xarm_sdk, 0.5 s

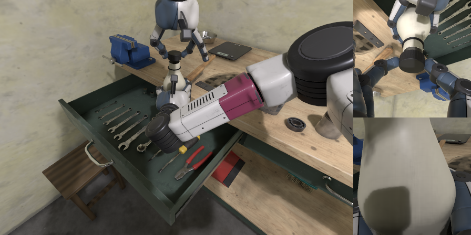R 721 -33 969, 98 -17 -5, -17 -99 -1, 12, tips 0 -20 142, 23 11 144, 0 10 143, -23 10 144. L 676 -25 1100, 35 3 -94, -8 100 0, 31, tips 0 25 144, 23 -82 144, 0 -24 146, -23 -84 143. Camera 217 -5 1282, 74 -4 -67, -6 -100 0
right.set_servo_cartesian([721.1, -33.0, 968.9, -174.4, -87.0, -15.4])
right.set_gripper_position(80)
right.move_thumb(0.0, -19.6, 141.7)
right.move_index(23.0, 10.6, 143.9)
right.move_middle(0.0, 9.9, 143.5)
right.move_ring(-23.0, 10.2, 143.6)
left.set_servo_cartesian([675.8, -25.1, 1099.5, 180.0, 20.6, -175.2])
left.set_gripper_position(211)
left.move_thumb(0.0, 25.1, 144.2)
left.move_index(23.0, -81.7, 144.0)
left.move_middle(0.0, -24.0, 146.0)
left.move_ring(-23.0, -83.5, 143.4)

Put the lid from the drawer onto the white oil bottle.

right.set_servo_cartesian([720.8, -33.0, 969.5, -174.6, -86.7, -15.2])
right.set_gripper_position(0)
right.move_thumb(0.0, -0.9, 133.9)
right.move_index(23.0, 4.3, 142.3)
right.move_middle(0.0, 4.8, 142.3)
right.move_ring(-23.0, 4.9, 142.3)
left.set_servo_cartesian([675.4, -24.6, 1088.2, 180.0, 20.7, -175.2])
left.set_gripper_position(110)
left.move_thumb(0.0, 14.4, 141.0)
left.move_index(23.0, -82.1, 143.6)
left.move_middle(0.0, -6.5, 139.9)
left.move_ring(-23.0, -88.2, 140.6)
